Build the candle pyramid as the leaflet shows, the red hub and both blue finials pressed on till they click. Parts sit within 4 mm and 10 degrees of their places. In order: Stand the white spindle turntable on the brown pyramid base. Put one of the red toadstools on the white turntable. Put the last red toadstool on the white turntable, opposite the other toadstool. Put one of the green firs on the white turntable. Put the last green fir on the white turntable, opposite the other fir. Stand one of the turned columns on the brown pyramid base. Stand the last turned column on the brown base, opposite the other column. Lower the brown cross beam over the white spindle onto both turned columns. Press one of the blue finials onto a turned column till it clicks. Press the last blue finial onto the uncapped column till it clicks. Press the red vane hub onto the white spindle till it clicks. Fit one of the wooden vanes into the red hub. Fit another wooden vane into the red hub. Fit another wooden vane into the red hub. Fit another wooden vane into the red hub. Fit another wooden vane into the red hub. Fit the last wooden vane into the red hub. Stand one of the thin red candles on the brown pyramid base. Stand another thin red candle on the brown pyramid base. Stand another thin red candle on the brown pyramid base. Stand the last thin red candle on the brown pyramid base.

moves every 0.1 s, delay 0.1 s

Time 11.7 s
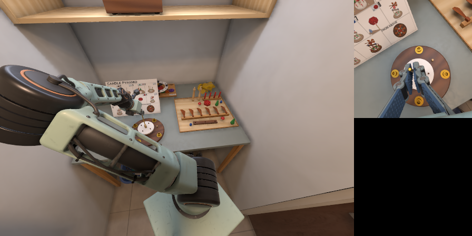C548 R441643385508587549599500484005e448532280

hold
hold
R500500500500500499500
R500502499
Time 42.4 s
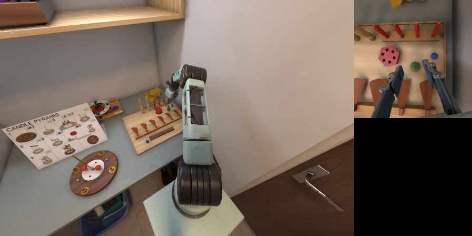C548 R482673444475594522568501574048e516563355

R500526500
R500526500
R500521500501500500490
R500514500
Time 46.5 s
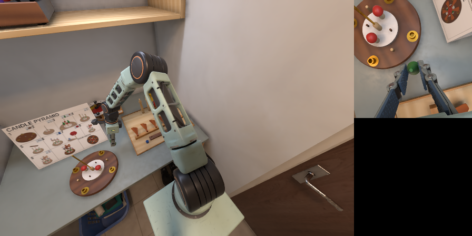C548 R395670344471594482448501586026e477546337

R464506459500485500500
R467508463500487501500
R472508469500489501500
R481507479
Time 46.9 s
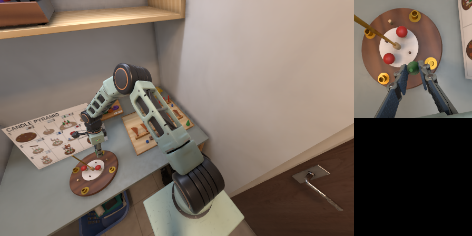C548 R379672326476594476431501572026e464553332

R488505487500498500500
R495502494
hold
hold
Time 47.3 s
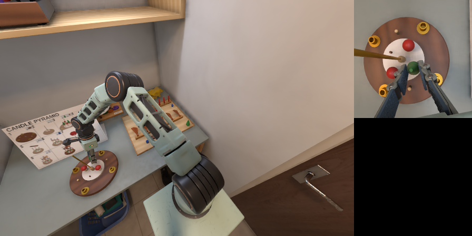C548 R373675320478594475427501568026e459556330

R500500500
R499502500
R499504500
R499506501500501500500
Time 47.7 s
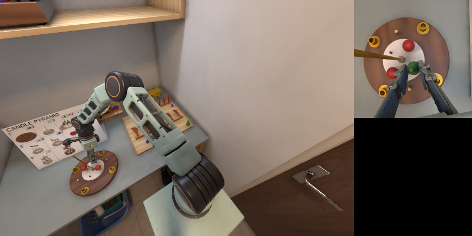C548 R373675320478594475427501568026e459556330

R500506500
R500506500
R500506500
R500506500
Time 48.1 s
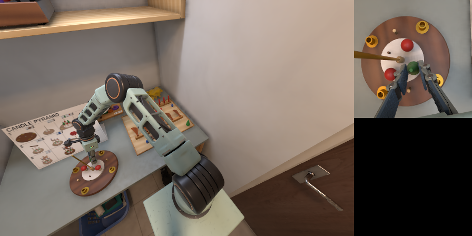C548 R373678320477594475427501569026e458558330

R500505500
R500503500
hold
hold
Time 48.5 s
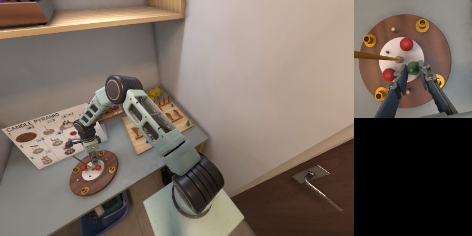C548 R373679320477594475427501569026e457559330

R500500500500500500510
R500500500500500500509
hold
hold
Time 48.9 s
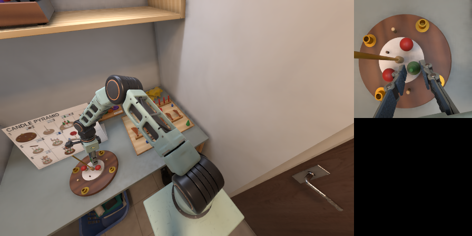C548 R373680320477594475427501569035e457559330

hold
R502494502
R504486504
R513477510500505500500
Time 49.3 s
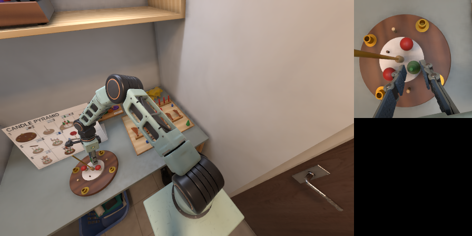C548 R374677321477594475427501569035e459557330

R524471516500511500500
R535472523500516500500
R542480524500518499500
R545489525500518499500
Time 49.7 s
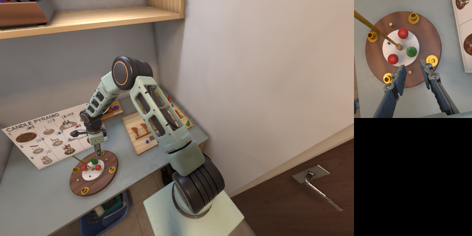C548 R387666329472594481444500583035e471542330

R546493525500518499500
R547496526500519498500
R547498525500519498500
R547500525500518499500
